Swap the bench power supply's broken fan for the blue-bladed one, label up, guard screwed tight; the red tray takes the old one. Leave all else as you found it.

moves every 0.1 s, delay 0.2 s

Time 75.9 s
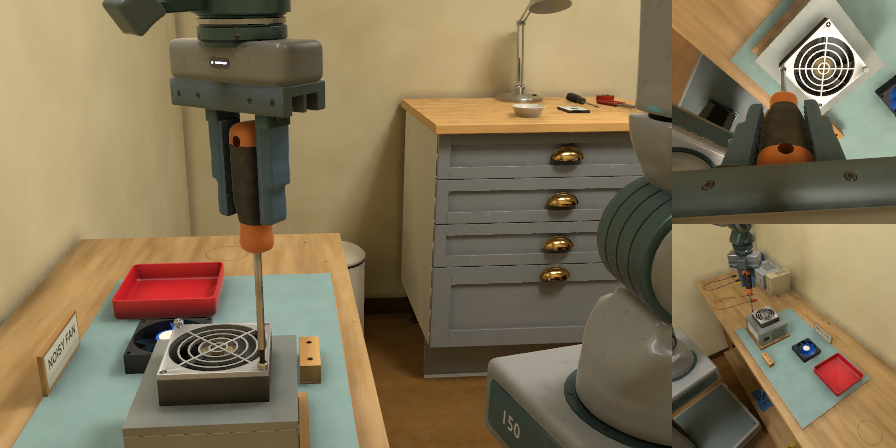C518 R485541370501600502419499558032e568458385

R502502500501442500500
R502502501500441499500
R502502501500441499500
R502502501500441499500
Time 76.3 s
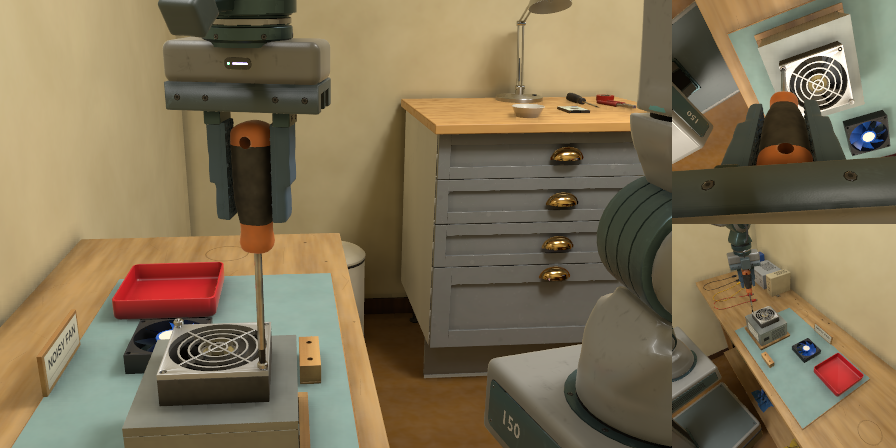C518 R486541370499600503400499506032e570458385

R502502501501442499500
R502502502501442499500
R502502503500441499500
R502502503500441499500
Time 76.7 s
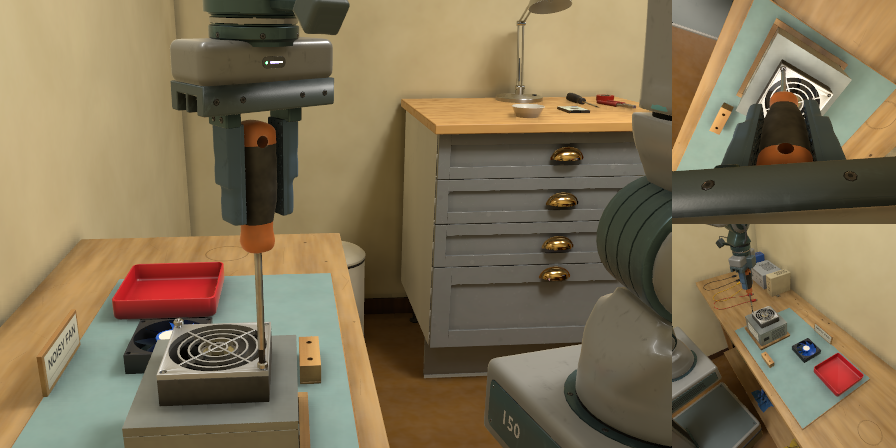C518 R486541370498600501431499428032e571457385

R501502502501441499500
R501502502501441499500
R500502503501441499500
R500502503501441499500
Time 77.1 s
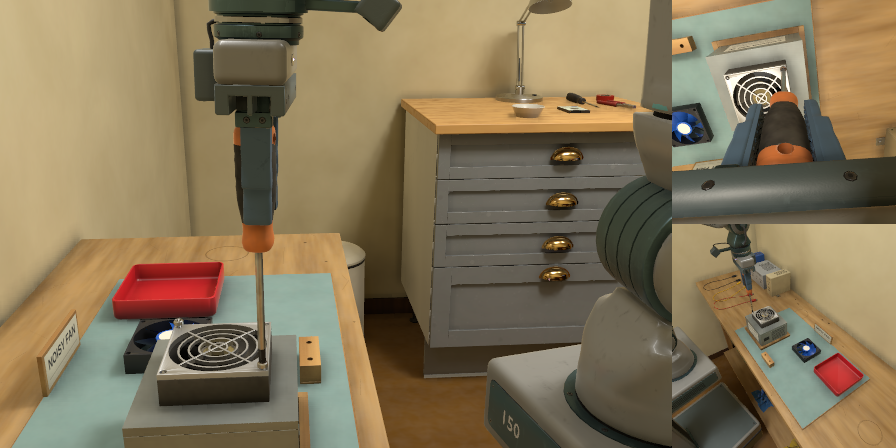C518 R487541371497600499500499400032e572457385

R499502502501442499500
R499501502501442499500
R499502502501441499500
R499502501501441500500
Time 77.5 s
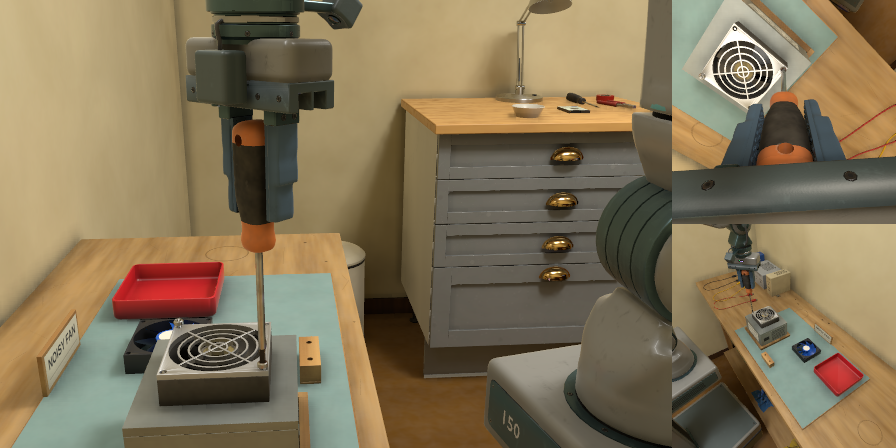C518 R487541372499600498577500436032e571457385

R498501501501441499500
R498501500501441499500
R499501500501442499500
R500501500501446500500
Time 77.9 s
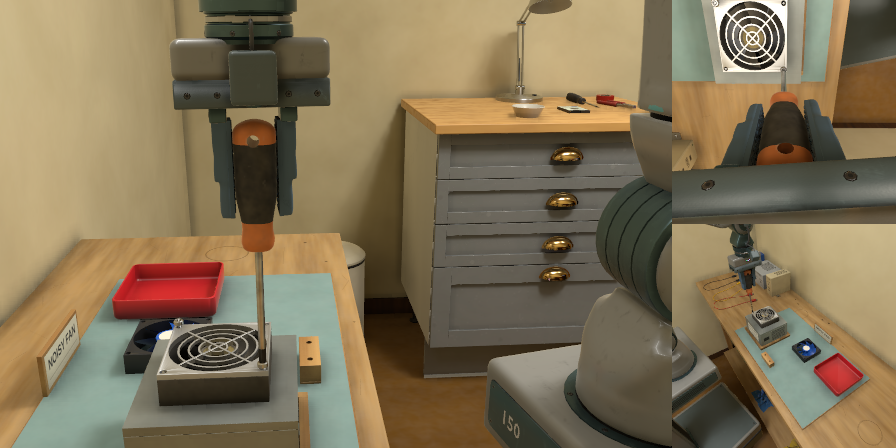C518 R486541372501600498596500528032e570458385

R500498500501465500500
R500494501501491499500
R501494502500522499500
R501498501500546500500
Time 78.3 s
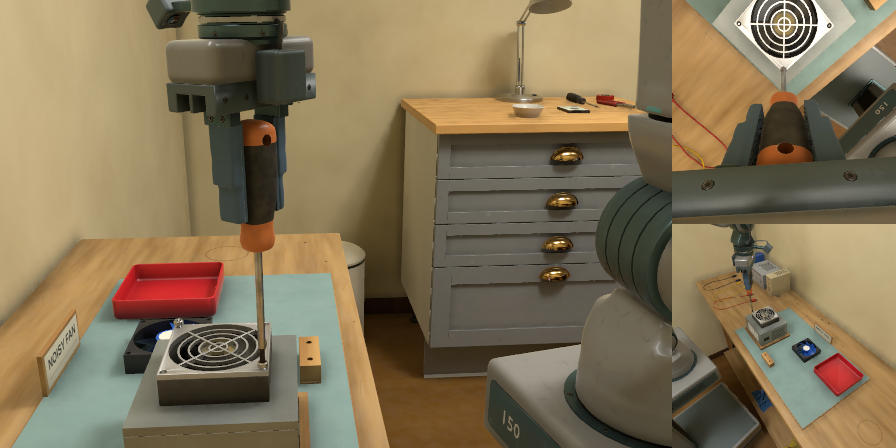C518 R485541372501600500556500583032e569458385

R501500501500556500500
R502500501500557500500
R502500501501557500500
R502499500501558500500
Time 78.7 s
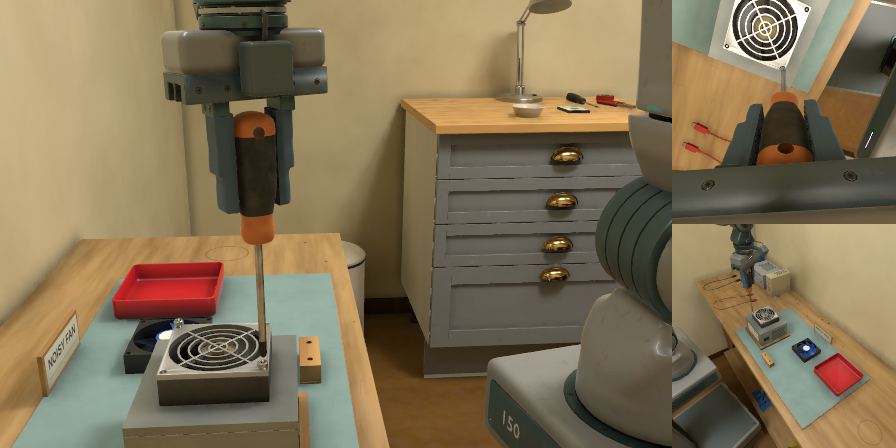C518 R486539372502600499590499543032e569458385

R502499499500558501500
R502500499500557501500
R502500499500557500500
R501500498500558500500
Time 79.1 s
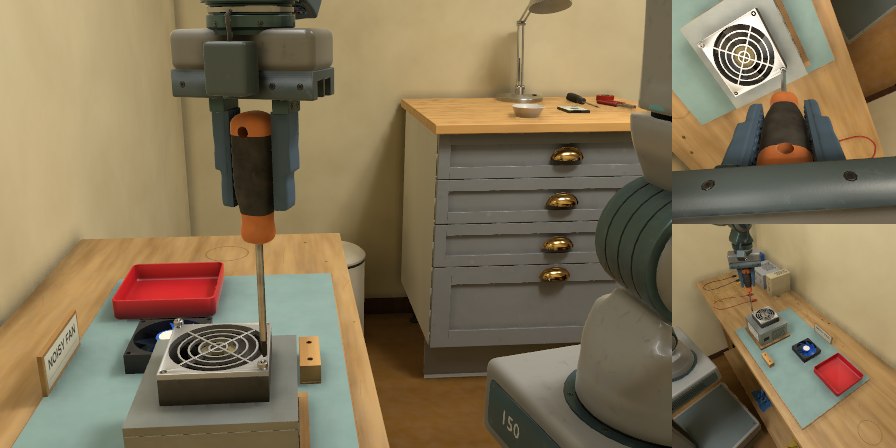C518 R486539372500600499591500459032e571457385

R501500498500558500500
R501499498500558500500
R500500498500558501500
R499500498500558501500
